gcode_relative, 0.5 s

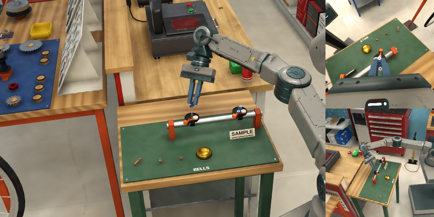R 667 80 139, -37 47 -80, 78 62 0, 10. Camera -450 691 1080, 73 -32 -60, -46 -89 -8

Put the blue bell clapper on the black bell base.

G91 G1 X0.7 Y-1.4 Z-6.2 A0.0 B0.0 C0.6 S0.0
